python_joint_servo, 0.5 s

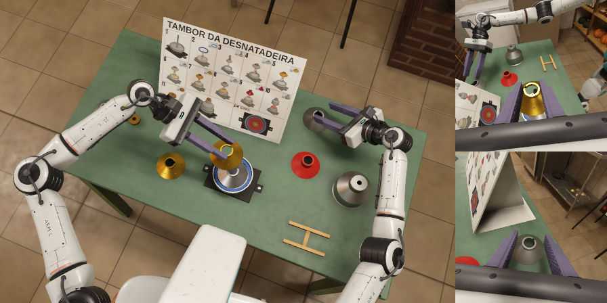R joints 67 30 -42 42 -85 65 -61, 732 -221 75, 47 66 -59, 81 -59 0, 56. L joints 94 41 -86 81 -37 70 -67, 496 43 216, -16 -82 -55, -98 19 0, 35. Torso joints 329. Camera 118 -45 1210, 35 7 -93, 22 -98 0
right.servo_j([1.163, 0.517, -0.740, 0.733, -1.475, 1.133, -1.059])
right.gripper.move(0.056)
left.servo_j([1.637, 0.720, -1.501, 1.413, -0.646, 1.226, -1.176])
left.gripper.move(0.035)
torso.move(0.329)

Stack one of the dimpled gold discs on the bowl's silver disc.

right.servo_j([1.162, 0.519, -0.741, 0.739, -1.478, 1.132, -1.053])
left.servo_j([1.556, 0.661, -1.540, 1.395, -0.644, 1.202, -1.297])
left.gripper.move(0.025)
